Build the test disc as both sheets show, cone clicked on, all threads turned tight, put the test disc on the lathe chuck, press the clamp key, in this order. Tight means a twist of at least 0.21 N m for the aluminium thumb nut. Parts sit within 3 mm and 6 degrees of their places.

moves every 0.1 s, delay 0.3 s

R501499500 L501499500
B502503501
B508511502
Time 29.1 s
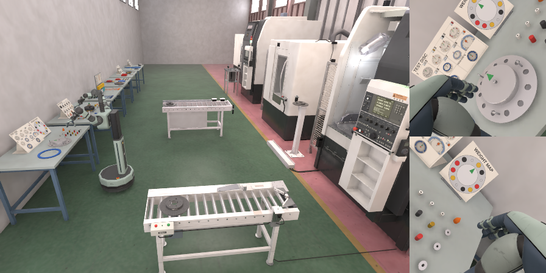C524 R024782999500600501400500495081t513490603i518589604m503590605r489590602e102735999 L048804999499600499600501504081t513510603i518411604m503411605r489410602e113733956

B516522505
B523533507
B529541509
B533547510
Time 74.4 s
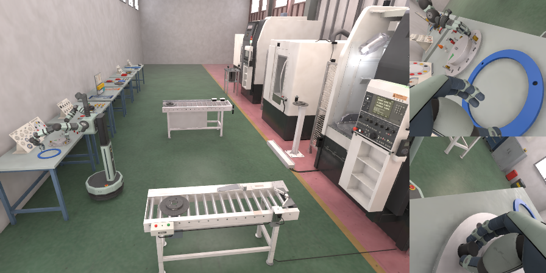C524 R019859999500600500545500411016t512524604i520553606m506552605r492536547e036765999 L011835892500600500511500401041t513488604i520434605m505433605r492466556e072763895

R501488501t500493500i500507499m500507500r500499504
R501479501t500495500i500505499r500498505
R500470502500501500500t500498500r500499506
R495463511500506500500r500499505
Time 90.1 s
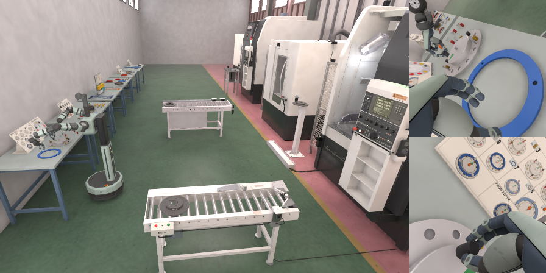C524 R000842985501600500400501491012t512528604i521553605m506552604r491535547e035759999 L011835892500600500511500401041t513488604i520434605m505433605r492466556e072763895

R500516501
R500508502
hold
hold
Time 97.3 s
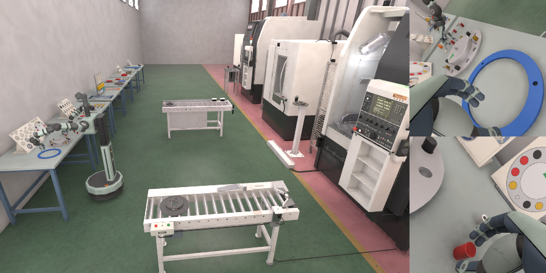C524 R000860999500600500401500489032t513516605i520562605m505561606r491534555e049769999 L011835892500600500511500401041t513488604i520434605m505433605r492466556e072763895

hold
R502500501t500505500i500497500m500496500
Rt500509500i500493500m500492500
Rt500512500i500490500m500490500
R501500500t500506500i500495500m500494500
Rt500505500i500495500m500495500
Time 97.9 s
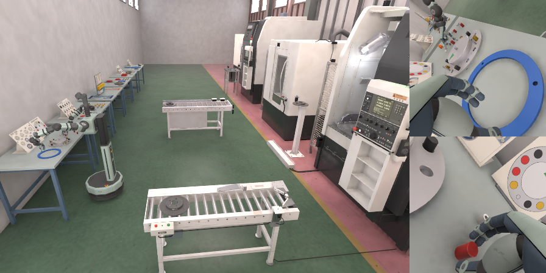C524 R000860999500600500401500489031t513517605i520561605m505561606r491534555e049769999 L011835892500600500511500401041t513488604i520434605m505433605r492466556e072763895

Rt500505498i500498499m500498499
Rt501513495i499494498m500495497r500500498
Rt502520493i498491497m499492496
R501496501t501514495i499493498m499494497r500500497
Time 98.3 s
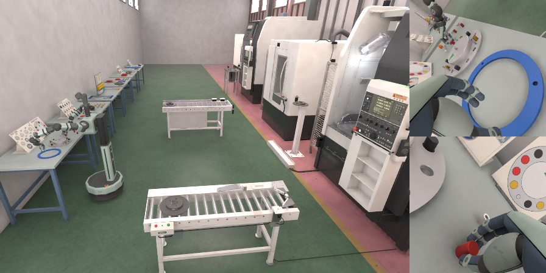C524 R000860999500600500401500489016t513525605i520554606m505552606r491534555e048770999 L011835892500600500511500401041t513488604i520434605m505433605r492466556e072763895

R502490501
R502482500t501512496i499492498r500500498
R501474499r500500498
R502466495
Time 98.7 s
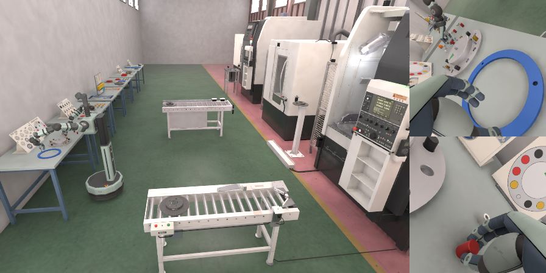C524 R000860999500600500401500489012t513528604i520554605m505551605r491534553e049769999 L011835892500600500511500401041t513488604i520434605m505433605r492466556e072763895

R506463487i498492497r500500498e503482495
R511471469e492482482
R516483452r500501498e480481465
R519493443501500500500e474482454
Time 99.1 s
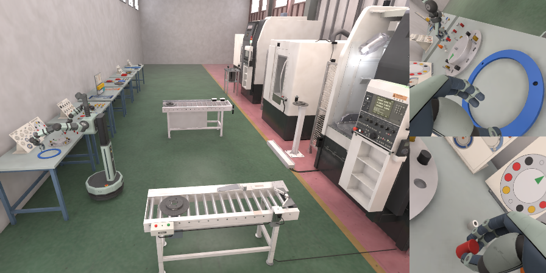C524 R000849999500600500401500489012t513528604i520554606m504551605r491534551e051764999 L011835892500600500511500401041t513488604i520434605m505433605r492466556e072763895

R520498440e474485448
R520500441t502513495i499491497r500501498e477488443
R521500442t502515495i499490497m501494498e481491439
R521499442t502516495e486494438
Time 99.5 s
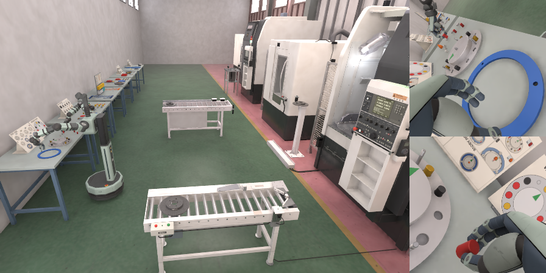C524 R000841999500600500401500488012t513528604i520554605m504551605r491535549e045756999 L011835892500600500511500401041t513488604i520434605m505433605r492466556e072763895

R520499442t502517494i498489497m500493497e492497437
R520500442e497500438
R520500443t501515495i498490497m500494497r500501500e501503441
R519502448t501512496i498491497m500495498e504506446
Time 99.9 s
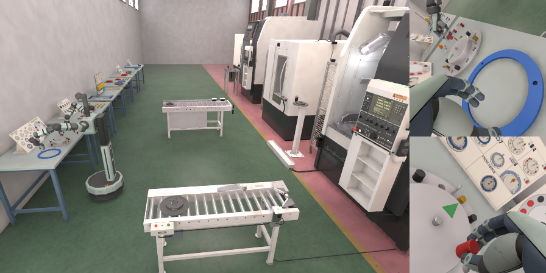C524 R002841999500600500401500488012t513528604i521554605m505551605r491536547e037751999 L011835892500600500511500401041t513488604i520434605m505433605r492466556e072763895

R516506455t501513496e505510455
R511515470t501514495
R507522484t502515495i498490497m500494498
R503521495t502516494
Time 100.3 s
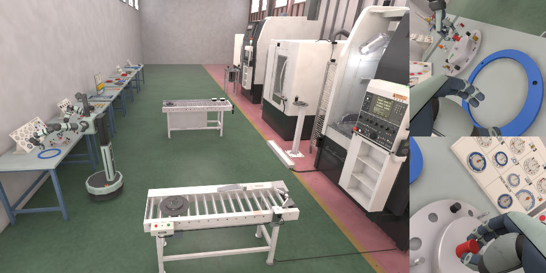C524 R011842989500600500401500488012t513528604i520554605m505551605r491536547e038752999 L011835892500600500511500401041t513488604i520434605m505433605r492466556e072763895

R501516500m500494497
hold
R501501501
Rt501512496i499490497m500495498
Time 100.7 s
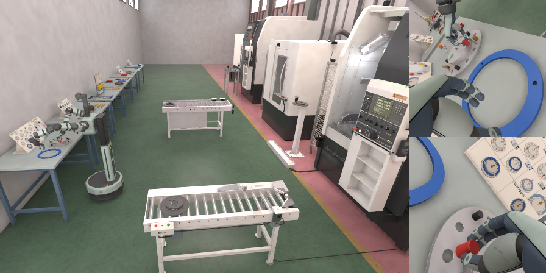C524 R014850979500600500401500488012t513528604i520554605m505551605r491537547e038758999 L011835892500600500511500401041t513488604i520434605m505433605r492466556e072763895

R501500501500499500500t501511496i499491497
Rm500496498
R500499502t501512496
hold
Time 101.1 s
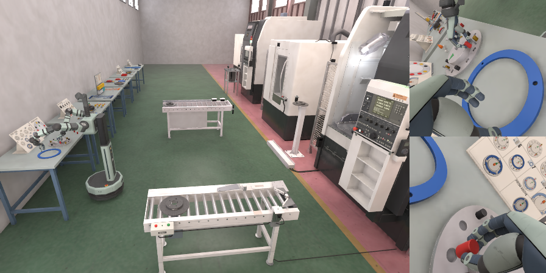C524 R014852979500600500401500488012t513528604i520554605m505551605r491537547e038759999 L011835892500600500511500401041t513488604i520434605m505433605r492466556e072763895

R501502502
R501506501
R501509501
R502511501
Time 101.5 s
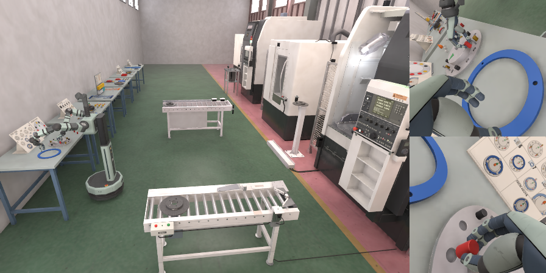C524 R014852979500600500401500487012t513527604i520554605m505551605r491537547e038759999 L011835892500600500511500401041t513488604i520434605m505433605r492466556e072763895

R502511502
R501508502
R501506501
R501505501
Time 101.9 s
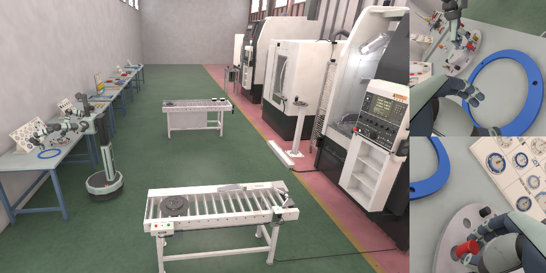C524 R014856980500600500401500487012t512527604i520554605m505551605r491537547e037762999 L011835892500600500511500401041t513488604i520434605m505433605r492466556e072763895

Rt502514496i498491497m500496499
hold
hold
Rt502515495i498490497m500495498
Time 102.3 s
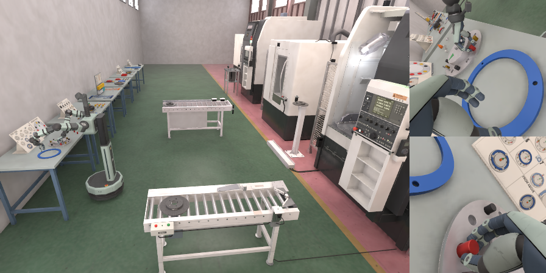C524 R014859980500600500401500487012t512527604i520553605m505551604r491537547e037764999 L011835892500600500511500401041t513488604i520434605m505433605r492466556e072763895

hold
hold
R500499502
hold
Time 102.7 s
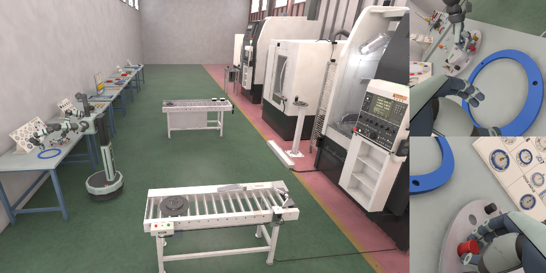C524 R014859980500600500401500487012t513528604i520554605m505551605r491537547e037764999 L011835892500600500511500401041t513488604i520434605m505433605r492466556e072763895

hold
hold
Rt501508498i499495499m500498499
R501500501t499500500i500499500m500500501
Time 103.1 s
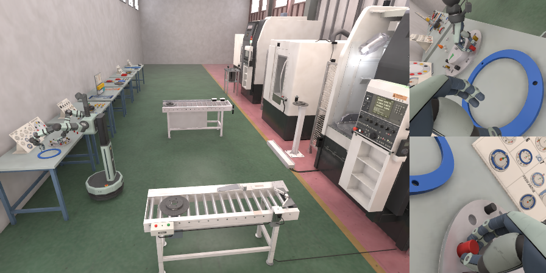C524 R014859980500600500401500487012t513527604i520554605m505551605r491537547e037764999 L011835892500600500511500401041t513488604i520434605m505433605r492466556e072763895

Rt500499500i500501500m500501500
hold
Rt500500499i500501499m500501499
R501498501t500499500i500501500m500502500
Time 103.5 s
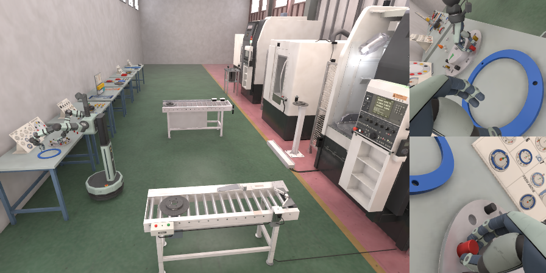C524 R014859980500600500401500487014t513526605i520555606m505551606r491537547e037764999 L011835892500600500511500401041t513488604i520434605m505433605r492466556e072763895

R501494501t500495500i500505500m500505500
R501487501t500493500i500506500m500507500r500499504
R502477501t500495500i500504500
R502469504i500501500r500499504
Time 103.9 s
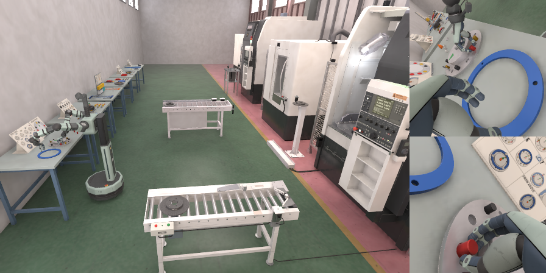C524 R014859980500600500401500487017t513525604i520556605m505553605r491537547e037764999 L011835892500600500511500401041t513488604i520434605m505433605r492466556e072763895

R502463517i500499500r500499504
R503463532500499500500r500499504e501474537
R504476548500498500500e498481548
R504491560500497500500r500499502e497490557
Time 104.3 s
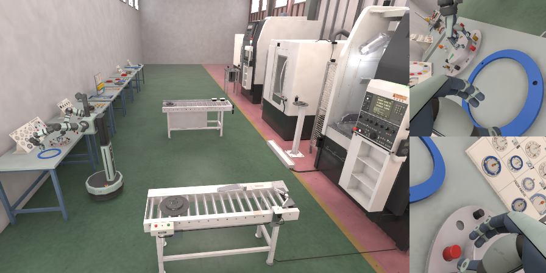C524 R014848981500600500401500487028t513519604i520561605m505559605r491535551e038758999 L011835892500600500511500401041t513488604i520434605m505433605r492466556e072763895

R504499564500497500500e499496562
R505500565500498500500e504499565
R505500564500498500500e510504571
R505500564500497500500e518511577
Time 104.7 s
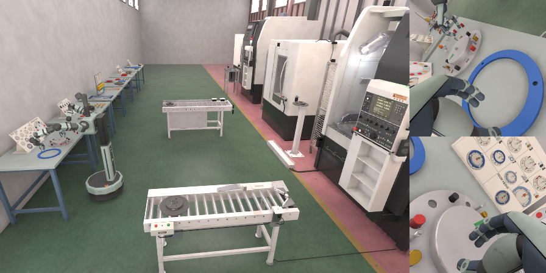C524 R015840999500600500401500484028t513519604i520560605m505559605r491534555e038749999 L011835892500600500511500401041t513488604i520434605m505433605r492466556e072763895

R505500564500497500500e529518582
R505500565500498500500e541528582
R505499564500498500500e554537580
R505499563500497500500e564546569
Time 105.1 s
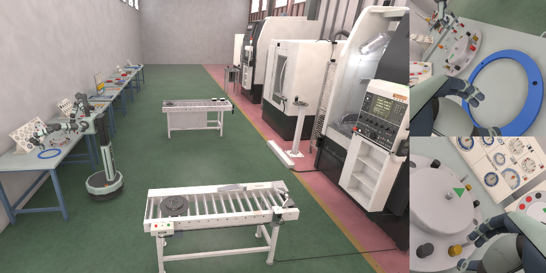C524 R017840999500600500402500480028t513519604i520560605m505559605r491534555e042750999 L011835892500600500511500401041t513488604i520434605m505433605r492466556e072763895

R505500561501497499500e569554557
R505500560500498500500
R505503554500498500500
R505508545501497500500
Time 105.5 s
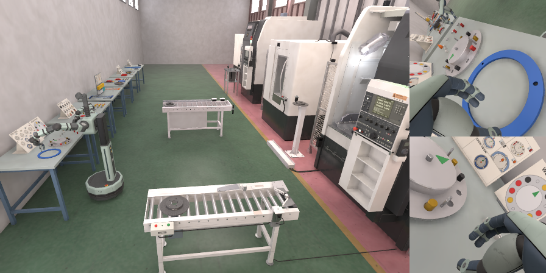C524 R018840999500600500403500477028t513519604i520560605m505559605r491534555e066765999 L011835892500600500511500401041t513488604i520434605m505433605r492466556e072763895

R503513529501497500500
R501515513
R501510504
R501504501
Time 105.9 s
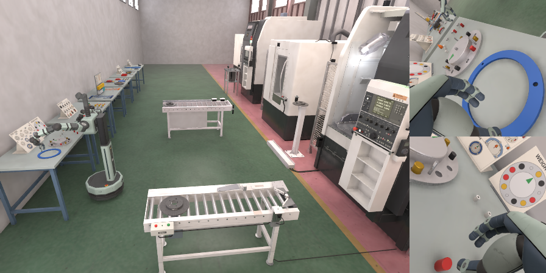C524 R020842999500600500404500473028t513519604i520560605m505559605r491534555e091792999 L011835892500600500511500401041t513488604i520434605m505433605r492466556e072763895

hold
hold
hold
hold
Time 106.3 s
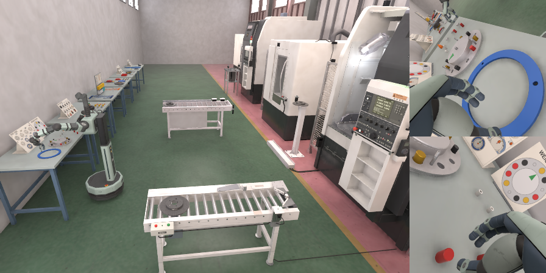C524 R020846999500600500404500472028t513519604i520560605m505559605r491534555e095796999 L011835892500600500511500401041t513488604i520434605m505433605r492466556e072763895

hold
R501499499
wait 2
R502507499t500499500i500501500m500501500
R502515499500499500500t500498500i500502500m500502500
R502520499
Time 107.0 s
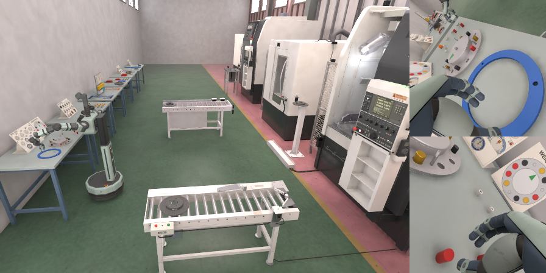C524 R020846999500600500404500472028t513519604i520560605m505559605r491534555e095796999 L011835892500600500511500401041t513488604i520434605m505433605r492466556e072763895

R501521499
R501519499
R501515500
R501511500
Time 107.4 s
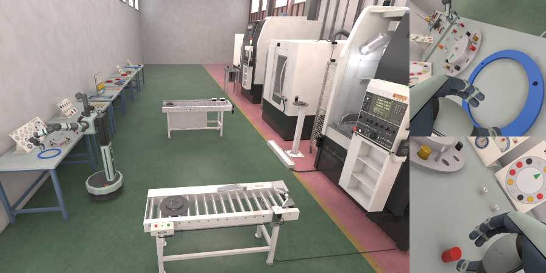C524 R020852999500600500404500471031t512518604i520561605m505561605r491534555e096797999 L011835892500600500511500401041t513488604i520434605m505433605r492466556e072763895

R501508500
hold
hold
hold
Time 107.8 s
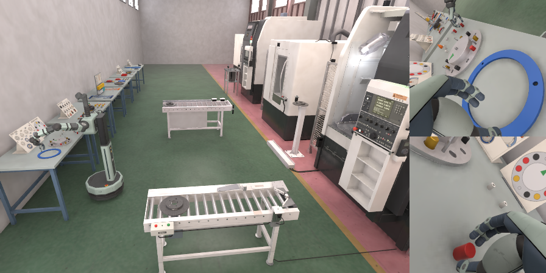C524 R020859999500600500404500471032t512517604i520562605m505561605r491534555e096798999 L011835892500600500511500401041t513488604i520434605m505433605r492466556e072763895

R501500501t500504500i500497500m500497500
Rt500507500i500493500m500494500
R502500500t500511500i500490500m500490500
Rt500502500i500498500m500499500
Rt501508498i500497499m500497499r500500499
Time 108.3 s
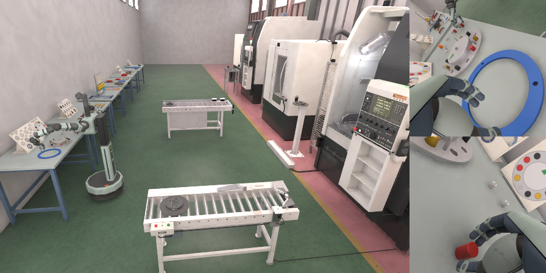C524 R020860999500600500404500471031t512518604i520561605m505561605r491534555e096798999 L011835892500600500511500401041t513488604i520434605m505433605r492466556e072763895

Rt500499500i500499500m500498500r500500501
Ri500500501m500496500
R501499501i500501500m500496500r500500501
R501496501t501506499i499497499m500499499r500500499
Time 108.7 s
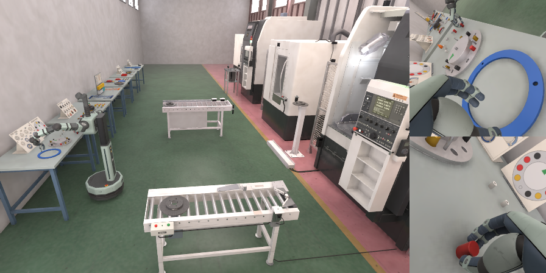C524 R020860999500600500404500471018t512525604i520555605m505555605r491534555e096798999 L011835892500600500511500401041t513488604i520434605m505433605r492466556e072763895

R501491500t501513496i499494498m500497498r500500497
R501483500t501509498i499496499m500499499
R501475499t501507498i500495499m500498499
R501467495t501508498i499493498m500497499r500500498
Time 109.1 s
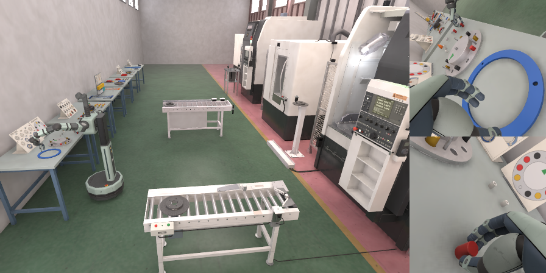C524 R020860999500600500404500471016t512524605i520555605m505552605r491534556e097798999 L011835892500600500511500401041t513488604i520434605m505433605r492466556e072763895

R499463488500499500500t501510497i499492498r500500498
R495470469500498500500r500500498
R491482451500497499500t501512497i499491498m500496499r500500498
R489492442501497499500t502513496i499491497r500500498
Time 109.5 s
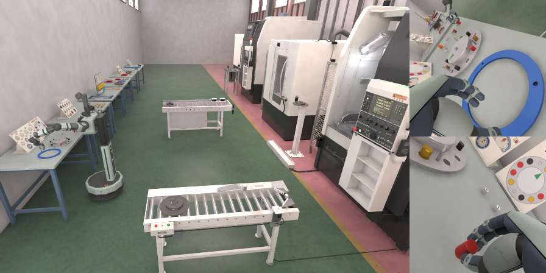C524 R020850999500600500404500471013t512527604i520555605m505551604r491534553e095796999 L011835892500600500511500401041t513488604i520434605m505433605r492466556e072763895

R489498439500497500500t502515495i499490497m500494498r500501498
R490500439t502516494i498489496r500501498e437457450
R490499439499498500500t503517493m500494497r500501498e443469444
R490499439499497500500i498489496e450476439
